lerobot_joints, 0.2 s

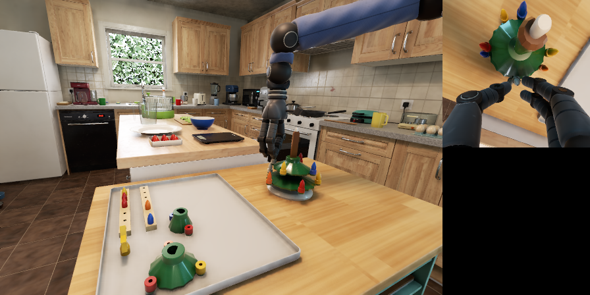R joints 116 48 -124 105 -71 16 48, 742 -349 122, -5 4 -100, -10 99 5, 18, tips 0 -21 176, 15 20 178, -15 19 178. Torso joints 663. Base. Camera 370 261 318, 69 -67 -26, -69 -72 3
{"j1.pos": 115.8, "j2.pos": 47.8, "j3.pos": -124.2, "j4.pos": 104.5, "j5.pos": -71.4, "j6.pos": 16.3, "j7.pos": 48.0, "grip.pos": 12, "thumb_x.pos": 0.0, "thumb_y.pos": -21.0, "thumb_z.pos": 176.2, "index_x.pos": 15.2, "index_y.pos": 19.7, "index_z.pos": 177.8, "middle_x.pos": -15.2, "middle_y.pos": 18.8, "middle_z.pos": 177.6, "t1.pos": 663.0, "forward.pos": 0.0, "left.pos": 0.0, "turn_left.pos": 0.0}

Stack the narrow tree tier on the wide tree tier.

{"j1.pos": 117.1, "j2.pos": 47.6, "j3.pos": -123.3, "j4.pos": 104.9, "j5.pos": -72.8, "j6.pos": 17.5, "j7.pos": 48.4, "grip.pos": 23, "thumb_x.pos": 0.0, "thumb_y.pos": -32.0, "thumb_z.pos": 176.2, "index_x.pos": 15.2, "index_y.pos": 30.7, "index_z.pos": 177.8, "middle_x.pos": -15.2, "middle_y.pos": 30.8, "middle_z.pos": 177.6, "t1.pos": 663.1, "forward.pos": 0.0, "left.pos": 0.0, "turn_left.pos": 0.0}
